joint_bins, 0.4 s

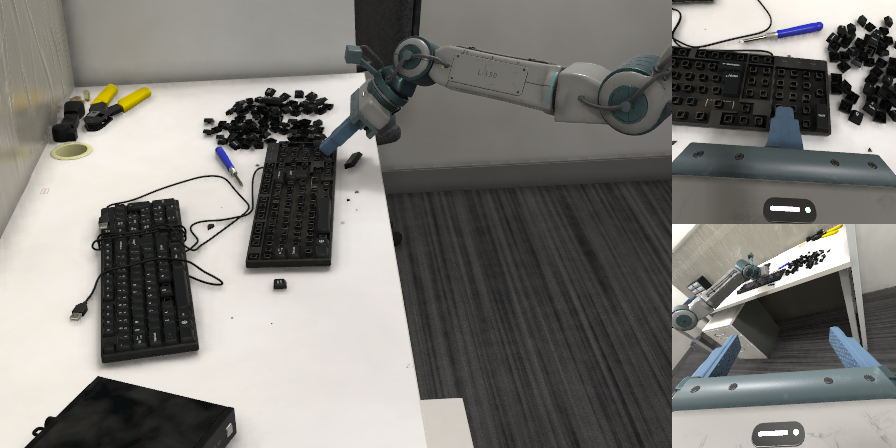R joints 2 50 100 -65 60 -44, 545 -345 953, 43 85 -30, 76 -52 -39, 110. L joints 40 3 52 -27 -54 -138, 831 351 784, 60 41 -68, 56 -83 0, 0. Torso joints 736. Camera -179 1708 1519, 53 -71 -46, -82 -58 -4

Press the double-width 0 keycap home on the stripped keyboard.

126 129 129 130 127 126 255 133 128 112 127 132 132 0 128
